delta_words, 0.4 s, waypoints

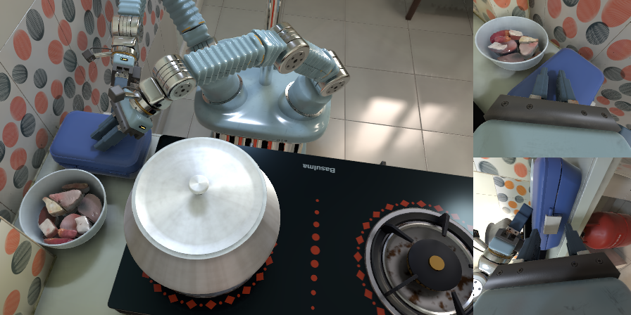R -283 741 593, -3 28 -96, -33 90 27, 49. L -289 699 464, -77 52 -38, -44 0 90, 20. Camera 792, 2 86 52, 100 -2 0

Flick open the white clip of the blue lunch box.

R left 2 down 6 tipnear 10 cw 9 tipright 12 L left 1 down 13 near 1 tipaway 1 tipright 2
